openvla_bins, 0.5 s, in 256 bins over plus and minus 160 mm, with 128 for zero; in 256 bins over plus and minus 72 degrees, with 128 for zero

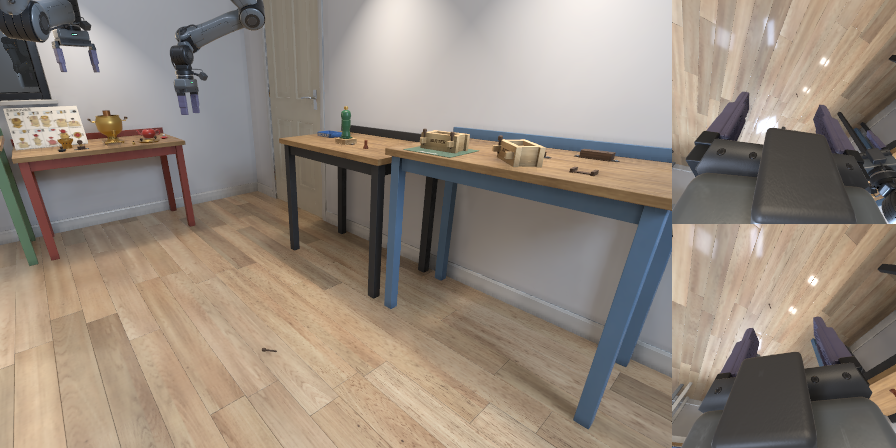R -601 -467 1471, 1 93 38, 15 -37 92, 80. L -919 -558 1280, 1 93 37, 58 -31 75, 94. Base. Camera 1148, -1 -93 -37

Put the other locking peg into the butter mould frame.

128 137 132 128 128 128 217 128 137 132 128 128 128 255 128 128 128
